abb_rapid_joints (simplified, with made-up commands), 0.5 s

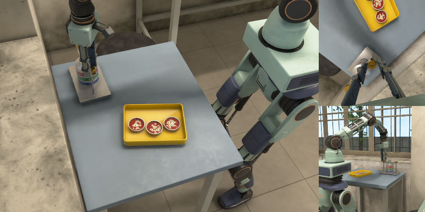R joints 30 57 39 66 -35 68 -141, 650 -104 150, 0 0 -100, 51 86 0, 40. Torso joints 405. Base. Camera 733 699 929, -24 -58 -78, -95 32 5
MoveAbsJ [29.6,56.7,39.1,66.4,-34.7,67.8,-140.7], v10, fine, tool0;
g_MoveTo 39.6;
Set_torso [405.0];
Set_base [0.0,0.0,0.0];

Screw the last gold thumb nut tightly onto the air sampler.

MoveAbsJ [25.6,54.4,30.6,66.5,-27.2,65.6,-97.4], v80, fine, tool0;
g_MoveTo 20.5;
Set_base [-0.1,0.1,0.0];
